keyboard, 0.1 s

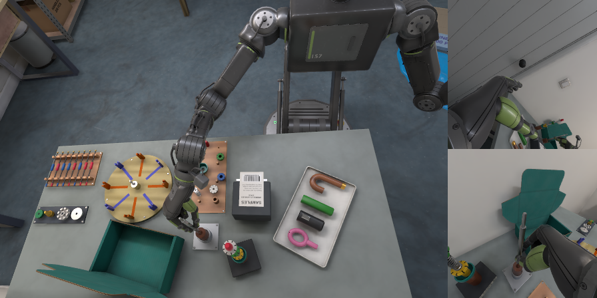R -208 708 135, 25 86 -45, -85 -3 -53, 0, tips 16 36 124, 17 54 126, 6 45 63, -10 43 56, -22 42 51. L 578 591 353, -92 -8 -37, -36 -12 92, 96, tips 15 12 123, 21 -106 124, 4 -106 125, -13 -107 122, -28 -104 102. Base. Camera 878, -15 88 45, 99 17 0

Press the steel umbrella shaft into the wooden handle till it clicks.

R> f3 w1
